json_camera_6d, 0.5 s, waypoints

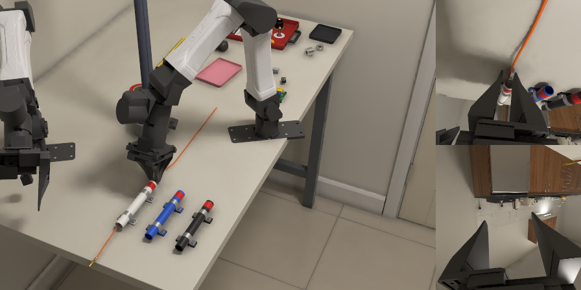R -411 126 1296, 18 84 -52, 95 -1 30, 75. L -150 75 1504, -19 94 28, 90 28 -33, 19. Camera 1836, 1 -77 -64
{"right": {"position": [-0.411, 0.126, 1.296], "rotation": [-0.245, 0.549, 0.799, 0.953, -0.013, 0.301], "gripper": 0.075}, "left": {"position": [-0.150, 0.075, 1.504], "rotation": [0.386, -0.195, 0.902, 0.903, 0.281, -0.326], "gripper": 0.019}}

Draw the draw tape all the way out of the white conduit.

{"right": {"position": [-0.411, 0.126, 1.296], "rotation": [-0.245, 0.549, 0.799, 0.953, -0.013, 0.301], "gripper": 0.075}, "left": {"position": [-0.151, 0.079, 1.506], "rotation": [0.387, -0.194, 0.901, 0.902, 0.281, -0.327], "gripper": 0.012}}
